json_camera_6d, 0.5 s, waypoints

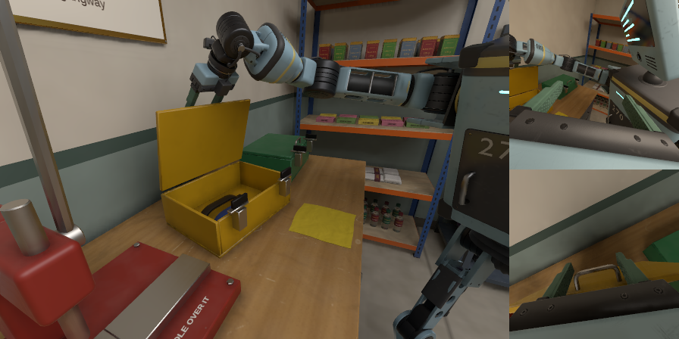R -146 -179 637, -50 54 68, 64 -30 71, 78. L 335 -176 188, 8 -32 95, 100 6 -6, 110. Camera 390, -2 -92 -38
{"right": {"position": [-0.146, -0.179, 0.637], "rotation": [-0.585, -0.785, 0.201, 0.641, -0.296, 0.708], "gripper": 0.078}, "left": {"position": [0.335, -0.176, 0.188], "rotation": [0.034, -0.947, -0.320, 0.996, 0.057, -0.063], "gripper": 0.110}}

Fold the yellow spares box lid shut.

{"right": {"position": [-0.065, -0.113, 0.587], "rotation": [-0.577, -0.797, 0.180, 0.642, -0.305, 0.703], "gripper": 0.075}, "left": {"position": [0.335, -0.176, 0.188], "rotation": [0.034, -0.947, -0.320, 0.996, 0.057, -0.063], "gripper": 0.110}}
